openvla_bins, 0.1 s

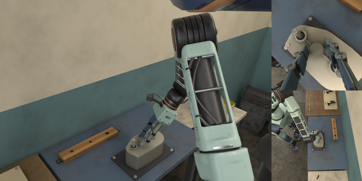R 34 198 940, -54 77 34, -13 -47 87, 43. Camera 717, 4 -88 -47

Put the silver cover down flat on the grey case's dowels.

128 125 126 128 128 128 79
